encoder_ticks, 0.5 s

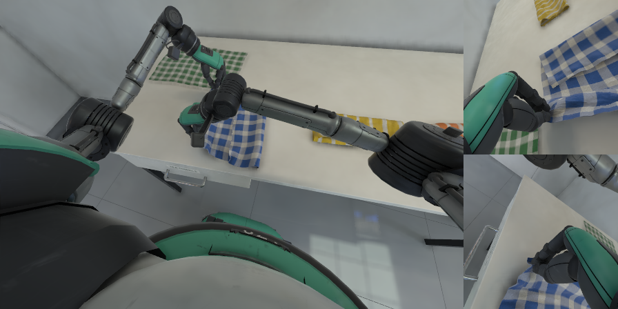R joints 73 6 -83 98 60 -56 8, 353 221 859, 1 6 -100, 13 99 6, 0, tips 14 42 124, 22 51 126, 7 46 124, -13 47 122, -28 49 109. L joints 54 34 -25 70 76 -88 -60, 588 242 859, -1 0 -100, -30 95 0, 0, tips 15 -37 125, 21 -49 125, 5 -50 124, -12 -47 122, -28 -49 109. Torso joints 226. Base. Head 17 54. Camera 129 22 1256, 43 17 -89, 29 -96 -4
2879,2120,1099,3166,2731,1406,2137,0,14,42,124,22,51,126,7,46,124,-13,47,122,-28,49,109,2668,2434,1762,2846,2909,1050,1365,0,15,-37,125,21,-49,125,5,-50,124,-12,-47,122,-28,-49,109,226,0,0,2048,2244,2668

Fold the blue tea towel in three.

2878,2157,1112,3209,2736,1408,2138,0,20,77,105,19,30,116,5,38,120,-13,47,122,-28,49,109,2676,2427,1753,2870,2896,1044,1404,0,20,-75,106,18,-29,115,5,-41,120,-12,-47,122,-28,-50,109,226,0,0,2048,2244,2667
